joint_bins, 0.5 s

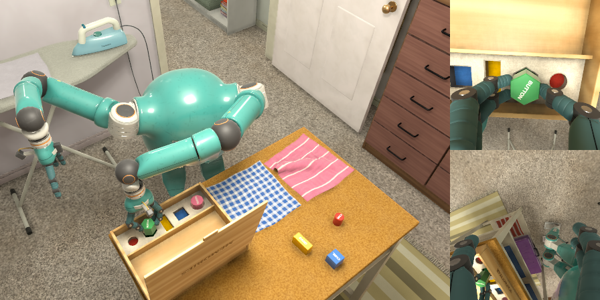R joints 113 146 -63 127 -58 98 10, 261 -460 175, 10 1 -99, -99 -7 -10, 126, tips 0 -75 146, 12 74 147, -12 74 147. L joints 145 7 -91 66 -70 84 19, 430 -205 70, 14 7 -99, 38 -92 -1, 34, tips 0 26 145, 12 -25 146, -12 -25 146. Torso joints 360. Base. Camera 1115 -101 1136, -65 15 -74, 22 98 0

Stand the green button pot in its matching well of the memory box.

128 128 128 128 128 128 128 255 128 128 128 128 128 128 128 128 128 125 125 126 125 127 128 127 39 128 128 128 128 128 128 128 128 128 128 128 128 128
